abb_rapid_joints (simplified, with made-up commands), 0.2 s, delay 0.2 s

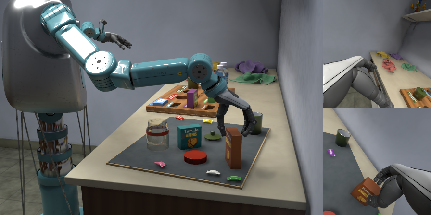R joints 34 57 0 57 57 -62 -14, 505 -649 111, 0 0 -100, 97 -25 0, 45, tips 15 17 124, 24 77 125, 6 77 125. L joints -25 45 38 138 33 -58 97, 429 430 247, 71 -41 -57, -50 -86 0, 96, tips 15 12 123, 21 -106 124, 4 -106 125. Torso joints 324. Base. Camera 4 -1550 484, 29 92 -28, 95 -30 -2
T_ROB_R: MoveAbsJ [33.9,56.8,0.1,57.5,57.2,-61.5,-14.3], v10, fine, tool0;
T_ROB_R: g_MoveTo 45.0;
T_ROB_R: Set_thumb [15.3,16.7,124.1];
T_ROB_R: Set_index [23.8,76.7,125.3];
T_ROB_R: Set_middle [6.3,76.7,125.3];
T_ROB_L: MoveAbsJ [-25.4,45.5,38.2,138.0,32.8,-58.1,96.9], v10, fine, tool0;
T_ROB_L: g_MoveTo 96.0;
T_ROB_L: Set_thumb [15.2,12.0,123.1];
T_ROB_L: Set_index [21.2,-105.7,124.2];
T_ROB_L: Set_middle [4.1,-106.2,125.3];
Set_torso [323.9];
Set_base [0.0,0.0,0.0];

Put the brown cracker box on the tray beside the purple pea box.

T_ROB_R: MoveAbsJ [33.6,55.9,-0.1,56.1,57.1,-59.9,-15.3], v30, fine, tool0;
T_ROB_R: g_MoveTo 44.9;
T_ROB_R: Set_thumb [15.4,16.6,124.1];
T_ROB_R: Set_index [23.8,76.9,125.3];
T_ROB_R: Set_middle [6.0,76.3,125.1];
